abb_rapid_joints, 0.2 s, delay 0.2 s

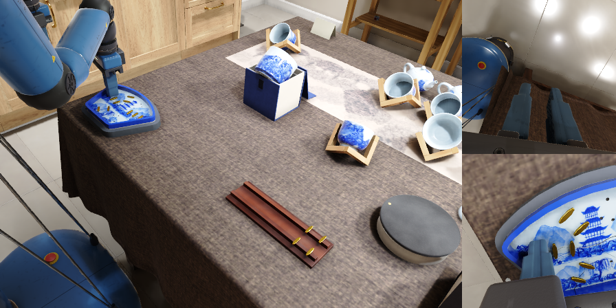R joints -46 18 80 0 -98 53, 402 120 814, 0 1 -100, -11 -99 -1, 0. L joints 36 -6 117 0 -111 -114, 329 398 858, 0 0 -100, 98 21 0, 22. Torso joints 700. Base. Camera 23 -744 1383, 53 53 -66, 73 -68 4
T_ROB_R: MoveAbsJ [-45.9,18.1,79.6,0.4,-97.6,52.5], vmax, fine, tool0;
T_ROB_R: g_MoveTo 0.0;
T_ROB_L: MoveAbsJ [36.3,-5.6,116.9,0.1,-111.2,-114.0], vmax, fine, tool0;
T_ROB_L: g_MoveTo 22.2;
Set_torso [700.0];
Set_base [0.0,0.0,0.0];

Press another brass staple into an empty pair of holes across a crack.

T_ROB_R: MoveAbsJ [-45.5,17.1,83.3,0.2,-100.4,52.1], vmax, fine, tool0;
T_ROB_L: MoveAbsJ [36.2,-5.7,117.4,0.1,-111.6,-113.9], vmax, fine, tool0;
Set_torso [699.0];
Set_base [0.1,0.2,0.0];
